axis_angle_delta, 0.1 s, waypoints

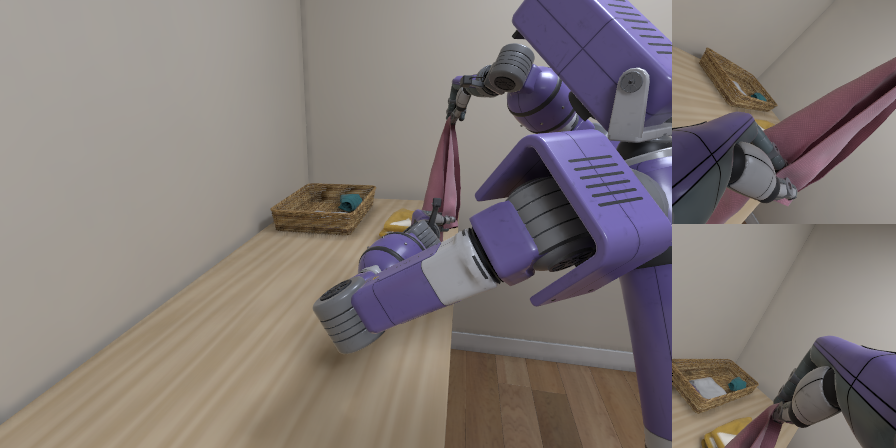R 595 -33 1243, 55 -2 -83, 82 -19 55, 0, tips 13 40 125, 18 53 126, 3 49 126, -13 47 121. L 562 -11 999, 21 -97 -14, -98 -21 0, 0, tips 14 -39 126, 19 -53 126, 4 -51 127, -13 -48 122. Base. Camera -322 634 1333, 89 -35 -30, -37 -93 -3

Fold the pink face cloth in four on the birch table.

right position: 0.0 0.0 0.0; rotation: 0.06 -0.26 0.96 0.3; thumb: 0.5 2.6 -1.1; index: 0.2 -1.7 -0.7; middle: 0.1 -0.8 -0.4; ring: 0.0 0.0 0.0
left thumb: 0.4 -2.8 -1.1; index: 0.1 1.4 -0.6; middle: 0.1 1.1 -0.5; ring: 0.0 -0.1 0.0
base: 0.0 0.0 0.0
